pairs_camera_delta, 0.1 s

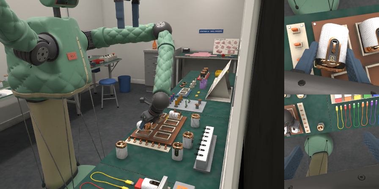R -43 -229 683, 3 94 33, -33 32 -89, 110. L 17 169 1157, -35 66 66, 73 -25 63, 48. Camera 624, -3 -94 -33

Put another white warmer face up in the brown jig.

R: position x=-1 y=+1 z=-1 rotation rx=+0.0 ry=+0.0 rz=+0.0 | L: position x=+0 y=+1 z=+13 rotation rx=+2.7 ry=-9.8 rz=+0.1 grip=-13
